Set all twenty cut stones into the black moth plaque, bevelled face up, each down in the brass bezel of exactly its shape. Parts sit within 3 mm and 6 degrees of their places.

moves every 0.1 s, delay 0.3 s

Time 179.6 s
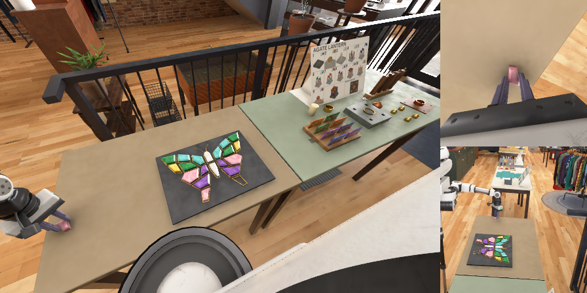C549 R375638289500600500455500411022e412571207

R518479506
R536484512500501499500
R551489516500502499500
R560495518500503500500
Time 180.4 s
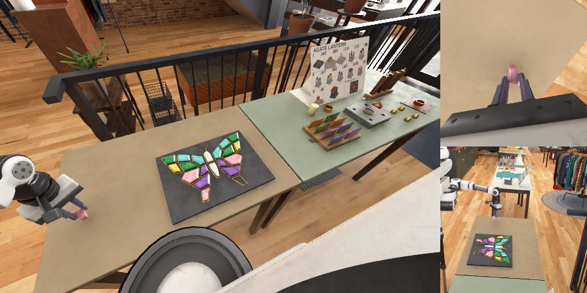C549 R399627296499600500452500412022e412564208

R564500518500502499500
R564500518500502499500
R564500518500502499500
R564500518500502499500
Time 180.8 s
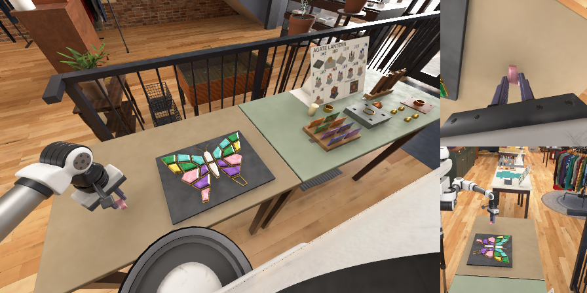C549 R426627304499600500450500414022e408562218

R563500518500502500500e492499562
R563499517500503500500
R564500517
R564500517500502499500
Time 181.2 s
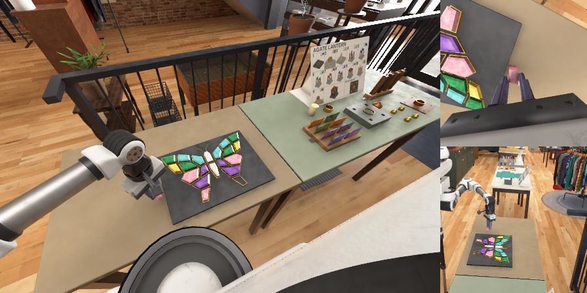C549 R453627312500600500447500415023e404560241

R564500517500502499500
R564500516500502499500
R563500516500502500500
R562501516500502500500
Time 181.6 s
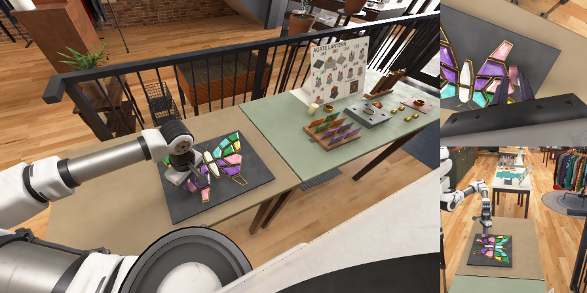C549 R480627319500600500444499417023e408558273

R558502515500502499500
R544502510
R527502506501501500500
R512505503
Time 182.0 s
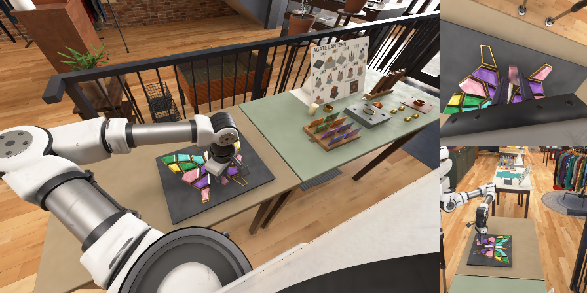C549 R507628326499600499442499419023e424557304

R503507501
R499507501500500499500
R499505500
hold
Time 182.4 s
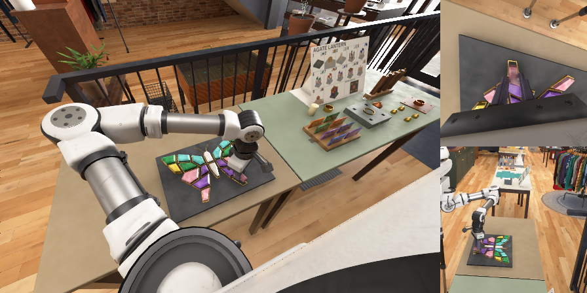C549 R518629328499600500441500419023e430558311

hold
R500500500
hold
R500501500
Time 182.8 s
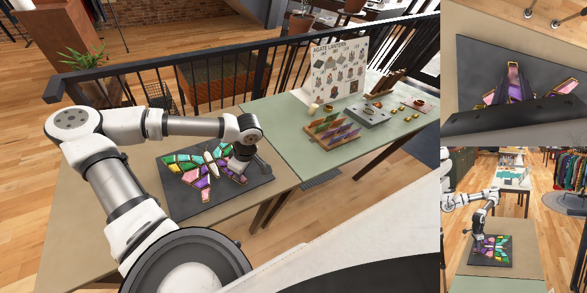C549 R517631328500600500441500419023e430559310

R500504501500501500500
R500508501
R500511501500501500500
R500511500
R500506500
R500503500
